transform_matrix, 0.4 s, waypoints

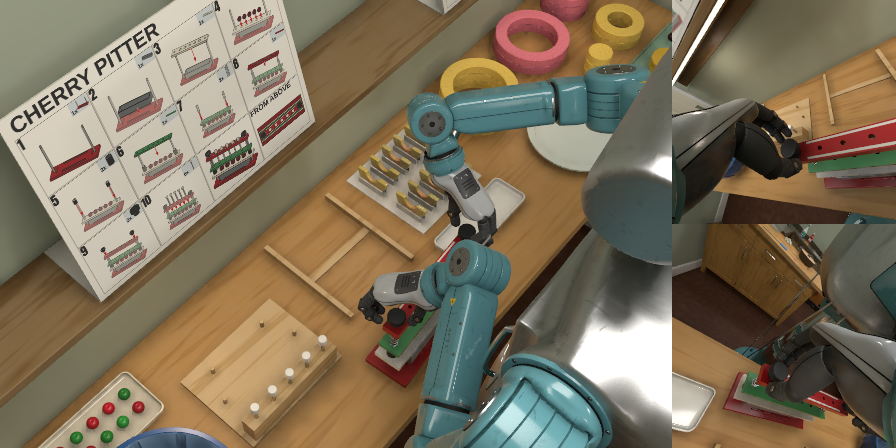R 338 -189 183, 0 0 -100, -98 20 0, 36, tips 15 21 124, 24 72 125, 6 73 126. L 327 16 183, 0 -1 -100, -88 -48 0, 37, tips 15 -21 124, 24 -72 125, 6 -73 125. Base. Camera -44 588 1383, 38 -44 -82, -76 -65 0
right matrix: -0.201 -0.980 -0.001 0.338 -0.979 0.201 0.005 -0.189 -0.005 0.002 -1.000 0.183; gripper: 0.036; thumb: 0.015 0.021 0.124; index: 0.024 0.072 0.125; middle: 0.006 0.073 0.126
left matrix: 0.478 -0.878 0.001 0.327 -0.878 -0.478 -0.006 0.016 0.005 0.002 -1.000 0.183; gripper: 0.037; thumb: 0.015 -0.021 0.124; index: 0.024 -0.072 0.125; middle: 0.006 -0.073 0.125
base: 0.000 0.000 0.000

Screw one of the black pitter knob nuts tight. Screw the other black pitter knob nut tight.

right matrix: -0.202 -0.979 -0.001 0.337 -0.979 0.202 -0.001 -0.189 0.001 0.001 -1.000 0.183; gripper: 0.026; thumb: 0.016 0.027 0.124; index: 0.024 0.067 0.125; middle: 0.006 0.067 0.126
left matrix: 0.477 -0.879 0.001 0.327 -0.879 -0.477 -0.001 0.016 0.001 0.000 -1.000 0.183; gripper: 0.028; thumb: 0.016 -0.026 0.124; index: 0.024 -0.067 0.125; middle: 0.006 -0.068 0.125
